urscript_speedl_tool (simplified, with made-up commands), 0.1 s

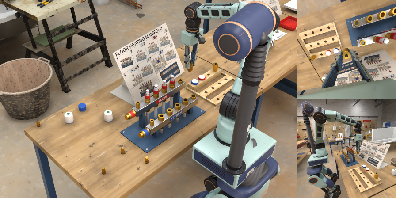R 208 1041 1606, 1 100 0, -73 1 -69, 28. Base. Camera 1253, 0 62 78, 100 0 0

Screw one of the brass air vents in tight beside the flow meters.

speedl(in_tool([0.001, 0.117, -0.028, 0.04, -0.01, -1.05]), a=5)
rq_move(255)
set_base([0.000, 0.000, 0.00])
